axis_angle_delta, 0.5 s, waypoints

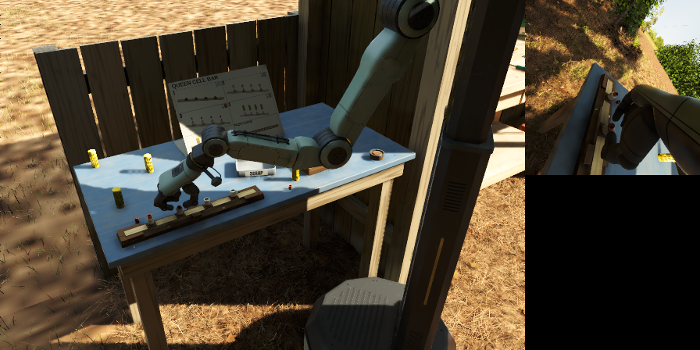R 627 331 889, 14 -19 -97, 82 57 0, 13, tips 22 34 129, 23 79 131, 8 52 89, -13 49 79. Base. Camera -4 1171 1641, 33 -78 -53, -93 -38 -2

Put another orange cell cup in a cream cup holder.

position: 0.1 0.1 0.4; rotation: -0.77 -0.59 0.22 29.5; gripper: 1.3; thumb: 0.0 0.0 0.0; index: 0.0 0.0 0.0; middle: 0.0 0.0 -0.1; ring: 0.0 0.0 0.0
base: 0.0 0.0 0.0
